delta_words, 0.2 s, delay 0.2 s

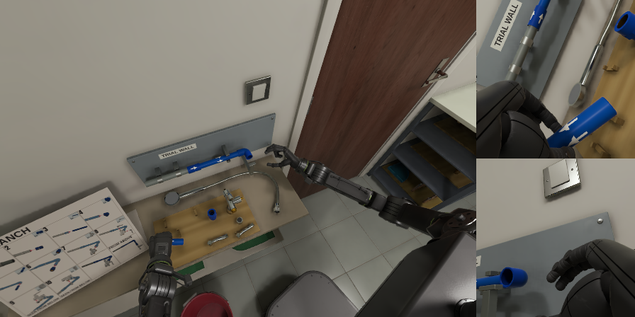R 104 681 497, -97 23 0, -18 -74 65, 36, tips 12 15 104, 20 64 105, 6 63 105, -9 34 55, -18 33 50. L -256 729 195, -37 88 30, -1 32 -95, 8, tips 13 -25 104, 13 -54 105, 6 -37 53, -8 -35 48, -18 -35 43. Base. Camera 826, -2 81 59, 100 2 0

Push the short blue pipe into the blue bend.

R right 0 open 1t500499500i500500500m500500500r500500499l500500500 L right 26 up 38 near 18 tipaway 5 cw 19 tipleft 22 close 8t502483494i503516494m500500500r500500500l500500500 B500500500
